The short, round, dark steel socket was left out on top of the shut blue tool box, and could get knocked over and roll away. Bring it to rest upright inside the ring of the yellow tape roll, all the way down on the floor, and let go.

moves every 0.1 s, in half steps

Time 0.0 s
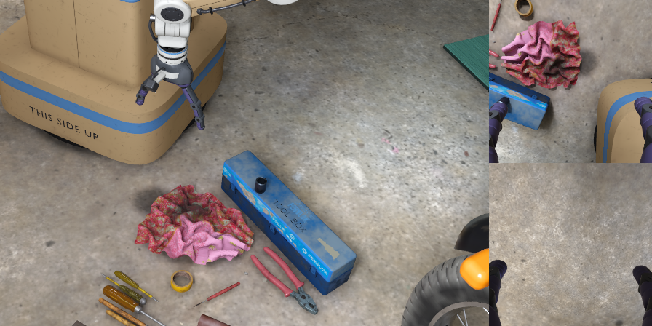C546 R319738544500600500591500458126t500426646i500574647e320648594 L486753532500600500409500542126t500575646i500426647e534660528

R501498503 L499496502
R501506503e503522495 L499504502e501522503
R502522504e498552496 L501520503e506560509
R501538505501500498500e490578497 L502536504501500498500e509590512
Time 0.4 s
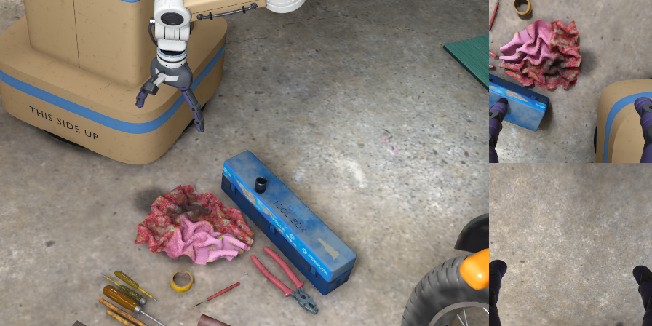C546 R320742544500600500591500458126t500426646i500574647e319653594 L486756532500600501409500542126t500575646i500426647e534665529

R500538504e490580497 L502536501e507588511
R499526502e492560498 L500526500e502560504
R500506500499500502500 L499508497497500501500e500526500
hold
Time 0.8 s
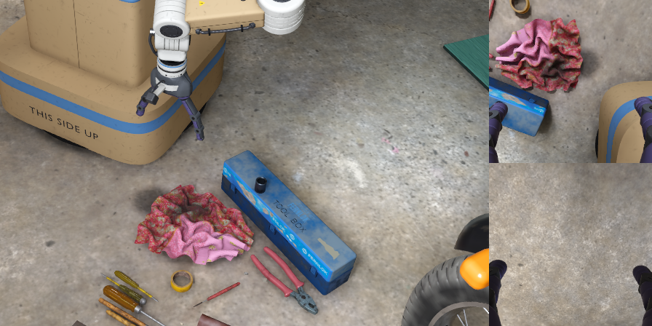C546 R319746544500600500591500458126t500426646i500574647e317664594 L486761532500600500409500542126t500575646i500426647e536677530

hold
R501498503
hold
L501498503t500495500i500506500
L513502506496494500500t500488500i500512500
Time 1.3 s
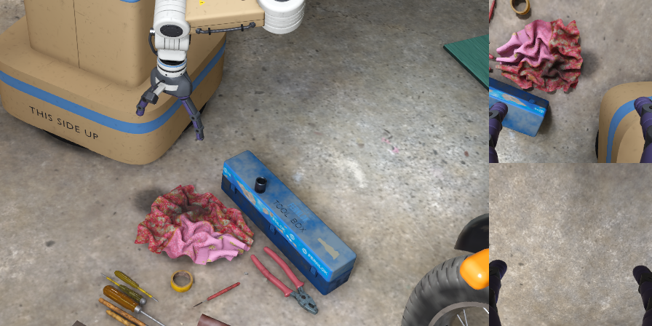C546 R319746544500600500591500458126t500426646i500574647e317664594 L486761532500600500409500543126t500573646i500427647e536677530

L527508509491486499500t500488500i500512500e523488512
L552520515486478501500t500490500i500511500e543478529
R501498503 L570528519480472502500t500493500i500511500
L586536524478470501500t500495500i500511500
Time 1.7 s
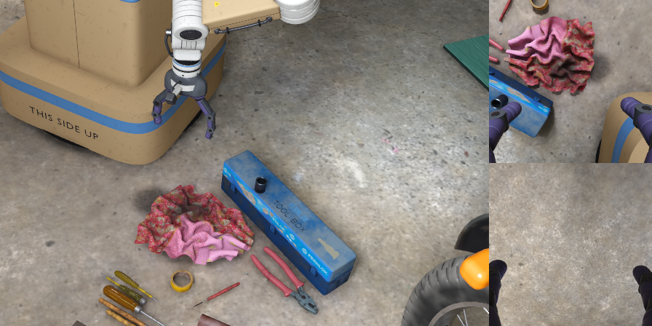C546 R319746544500600500591500458126t500426646i500574647e317664594 L496765534500600491404503529100t500559646i500442647e544674536

L589536526478468501500t500495500i500511500
L593538524478468501500t500494500i500511500
L594538522477470503500t500493500i500511500
L597538521476470502500t500492500i500511500
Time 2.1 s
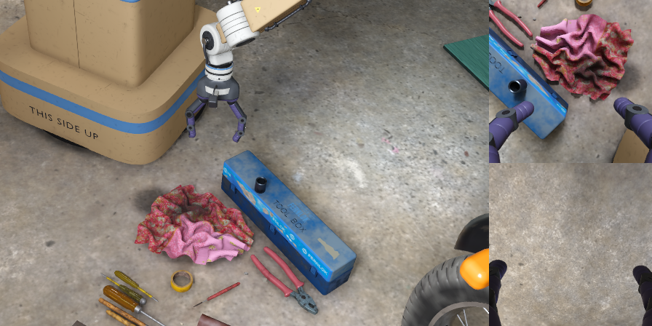C546 R319746544500600500591500458126t500426646i500574647e317664594 L514774538503597477400505506080t500552646i500456647e557667551

L598540520475468499500t500492500i500512500
L592544514477470500500t500492500i500511500
L583550510476470502500t500492500i500505500
L559552503476470502500t500492500i500504500
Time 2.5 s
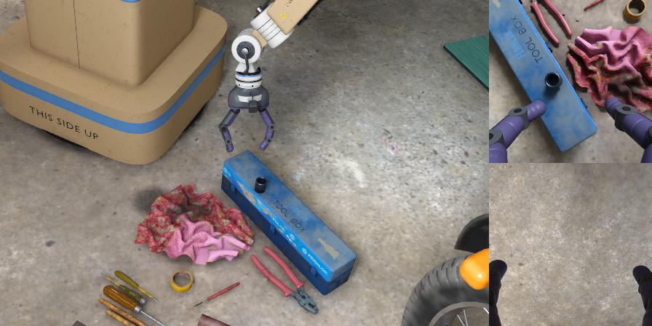C546 R319746544500600500591500458126t500426646i500574647e317664594 L534783541510593464402504483058t500542646i500467647e559670555

L537552497477470500500t500489500
L516540493479476499500t500494499i500512498
L504528493484482500500t500496500i500501500
Lt500493499i500510498
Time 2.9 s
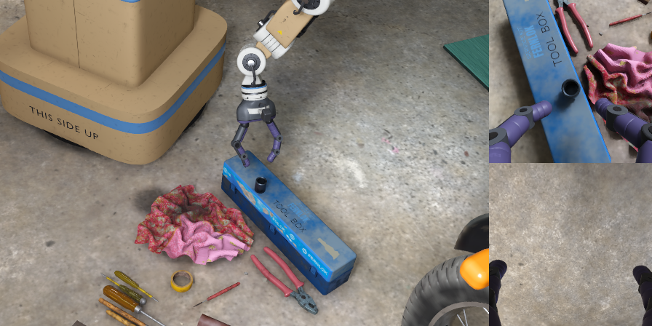C546 R319746544500600500591500458126t500426646i500574647e317664594 L539792539517587454406501465042t500533646i500474646e555683555

Lt500498500i500495500
L497498501i500496500
Li500494501
L500500500t500499500i500499500
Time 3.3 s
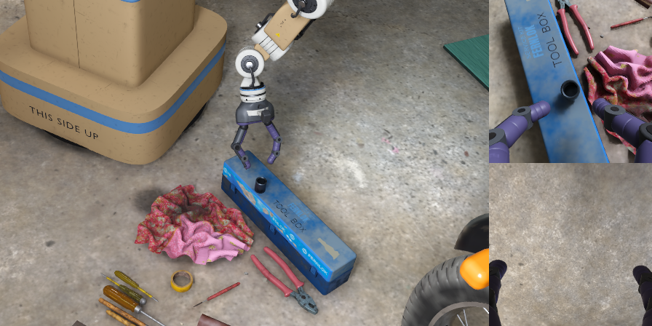C546 R319746544500600500591500458126t500426646i500574647e317664594 L539793539518587454407500464043t500531646i500471646e555684555

L502506497t500493499i500511498
L503514490t500497500i500503500
L505524484t500491498i500513497
L508532479t500501500i500497501
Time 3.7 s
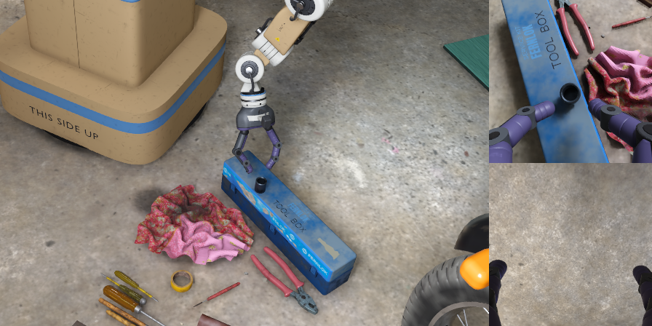C546 R319746544500600500591500458126t500426646i500574647e317664594 L540796537518587453406500465032t500526645i500477646e554686555

L507530481500498500500t500502501
L505524484e486516489
L503514490
L503508495
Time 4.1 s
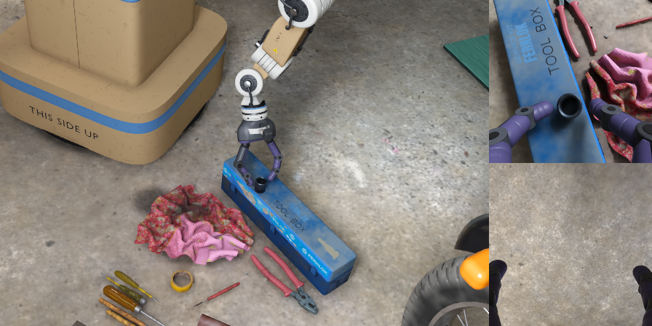C546 R319746544500600500591500458126t500426646i500574647e317664594 L541802534518587453407500464037t500528646i500474646e551689553

L501502498
hold
hold
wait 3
L502494501
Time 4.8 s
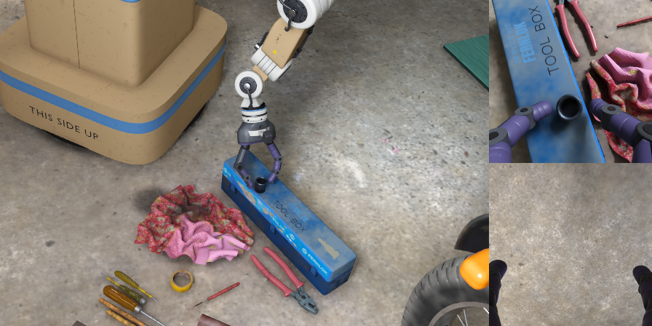C546 R319746544500600500591500458126t500426646i500574647e317664594 L541803533518587454407500464037t500528646i500474646e551689553

hold
L499494502
L499496502
hold
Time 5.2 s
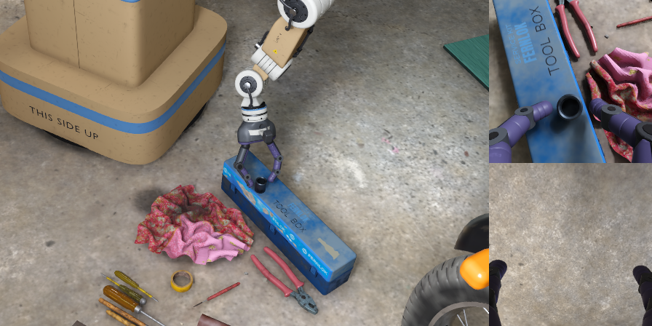C546 R319746544500600500591500458126t500426646i500574647e317664594 L541802533518587454407500464037t500528646i500474646e551689553

Lt500493500i500505500
Lt500498500i500501500
Lt500494498i500508498
Lt500494500i500504500
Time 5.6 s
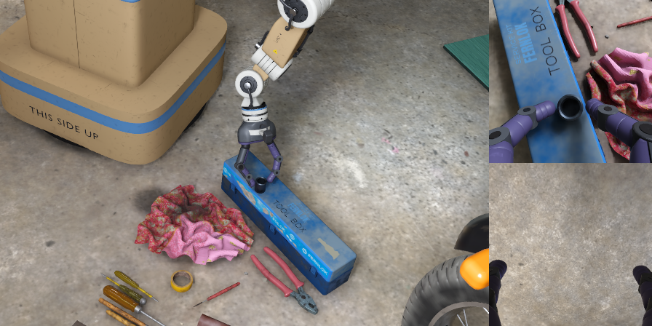C546 R319746544500600500591500458126t500426646i500574647e317664594 L541802533518587454407500464027t500523645i500478646e551689553

Lt500495500
Lt500497501i500502501
Lt500499500i500499500
Lt500495498i500507498
Lt500490496i500514495
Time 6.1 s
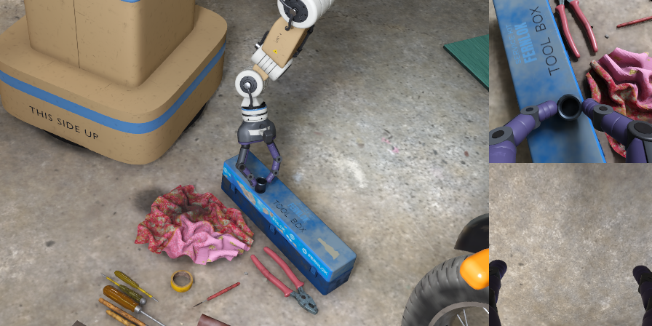C546 R319746544500600500591500458126t500426646i500574647e317664594 L541802533518587454407500464023t500519646i500479646e551689553

Lt500487495i500519493
hold
L500488500i500518493
L500480500
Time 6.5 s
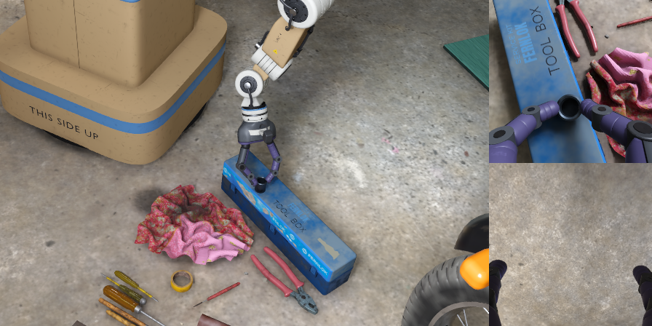C546 R319746544500600500591500458126t500426646i500574647e317664594 L541802533518587454407500464019t500517645i500481646e551689553

L500468500
L499458502
L500460500
L500472500
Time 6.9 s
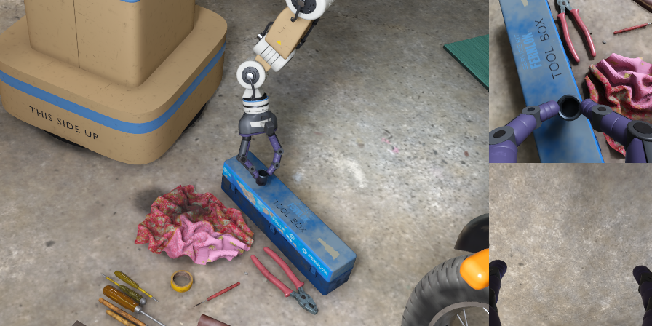C546 R319746544500600500591500458126t500426646i500574647e317664594 L541795533518587454407500464019t500517645i500481646e554683553

L500484500
hold
L499496502
hold
L498496499
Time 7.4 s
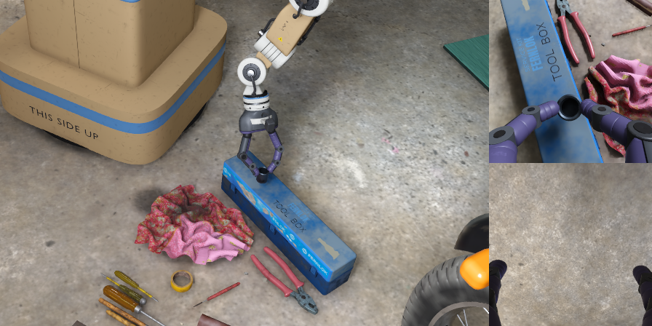C546 R319746544500600500591500458126t500426646i500574647e317664594 L541794533518587454407500464019t500517645i500481646e555682553

L496498488497502501500
L489498472497504501500
L479500450500506500500
L470500426500510500500
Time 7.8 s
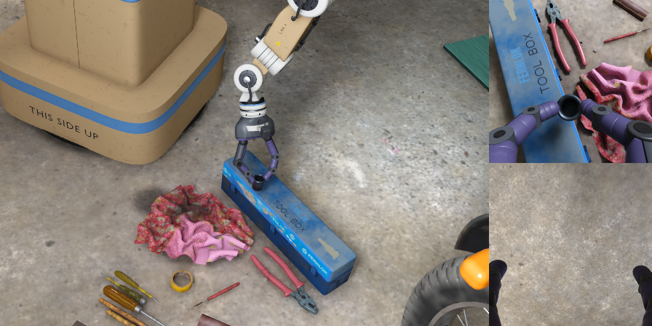C546 R319746544500600500591500458126t500426646i500574647e317664594 L538794525516586452406500467019t500517645i500481646e554682552

L466500414500512500500
L460500408500512500500
L452502405500510500500
L445504410500512500500
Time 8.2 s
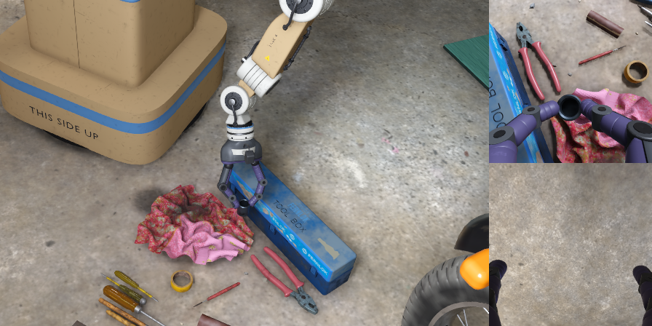C546 R319746544500600500591500458126t500426646i500574647e317664594 L528796506512586451403499475019t500517645i500481646e550683547

L438504418500512500500
L432504423500512500500e454526460
L425506431500512500500
L421510438500512500500
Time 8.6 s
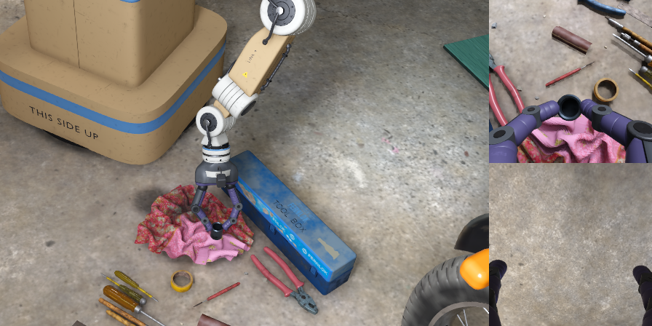C546 R319746544500600500591500458126t500426646i500574647e317664594 L514798491508586450401499484019t500517645i500481646e541688540

L419524444500512500500
L423538449500512500500
L440556464500510500500
L461566476498510499500
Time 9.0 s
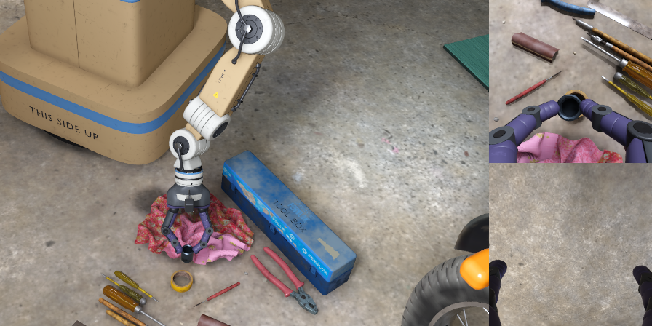C546 R319746544500600500591500458126t500426646i500574647e317664594 L499808482504587450400499492019t500517645i500481646e527698535

L480568490498510499500
L494558499498508499500
L501540503
L501524503500504500500
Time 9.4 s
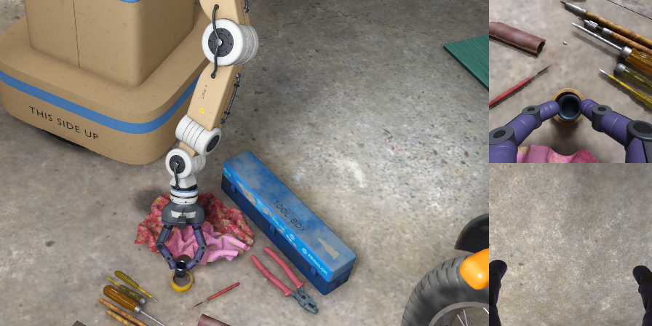C546 R319746544500600500591500458126t500426646i500574647e317664594 L498819481502586450400500496019t500517645i500481646e515708538

L502508501
L501502503
hold
hold
hold
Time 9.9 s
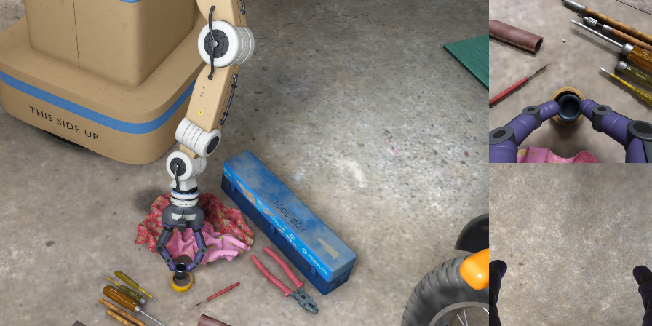C546 R319746544500600500591500458126t500426646i500574647e317664594 L498821481501587450400500498019t500517645i500481646e513710539

L502498501
L503502502
L503506502
L503506502
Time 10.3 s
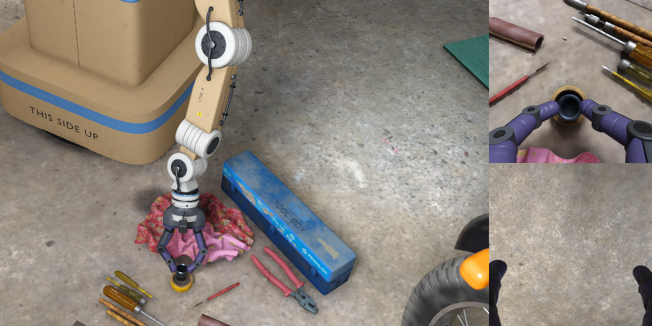C546 R319746544500600500591500458126t500426646i500574647e317664594 L498822481501587450400500498019t500517645i500481646e512711539

L502504501
L501504503
L499506502
L502506501
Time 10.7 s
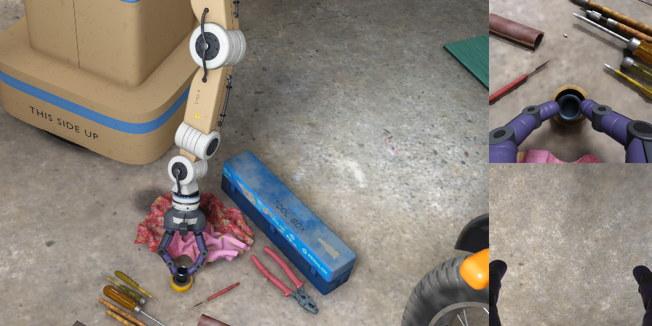C546 R319746544500600500591500458126t500426646i500574647e317664594 L498824481501587450400500498019t500517645i500481646e509713541

L499506502
L501506503
L500506504
L500504507
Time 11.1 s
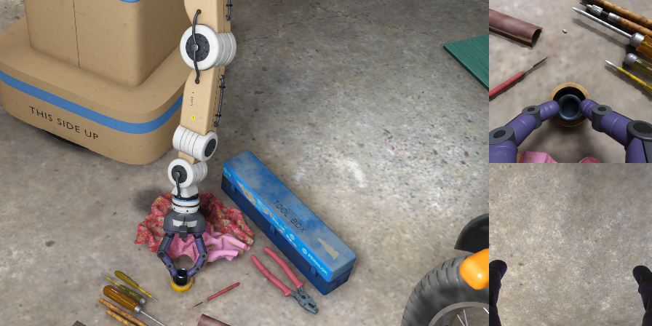C546 R319746544500600500591500458126t500426646i500574647e317664594 L498827481501587450400500498019t500517645i500481646e504716543

hold
L498500503
L499498502
L500498504
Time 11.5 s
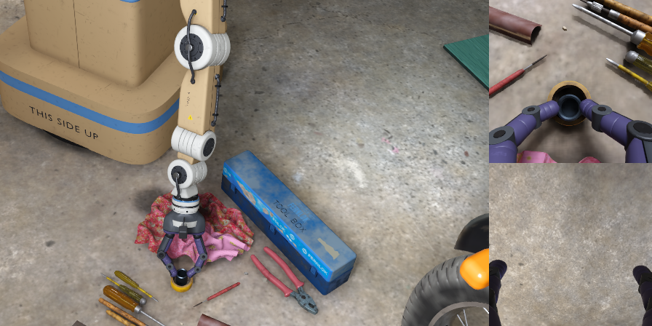C546 R319746544500600500591500458126t500426646i500574647e317664594 L498828482501586450400500497019t500517645i500481646e501717545

L499496502
hold
Li500519492
L501496503
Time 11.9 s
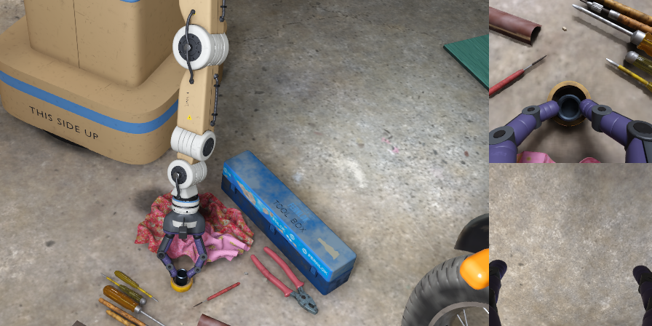C546 R319746544500600500591500458126t500426646i500574647e317664594 L498828481501586450400500497019t500517645i500481646e501718545

hold
hold
hold
L501494503t500492497i500514495
Lt500497499i500505499
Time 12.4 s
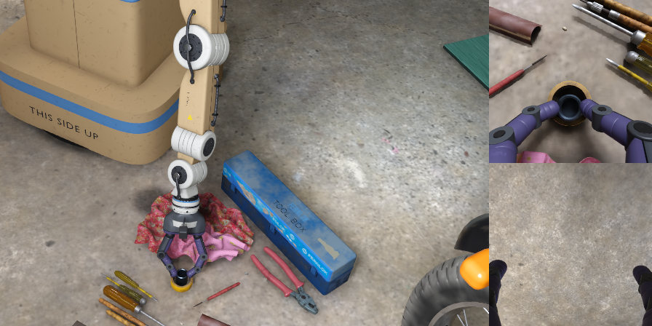C546 R319747544500600500591500458126t500426646i500574647e317664594 L498828482501586450400500497019t500518645i500481646e501718545

Lt500501500i500499500
Lt500503500i500497500
Lt500503500i500497500
L499494502
hold
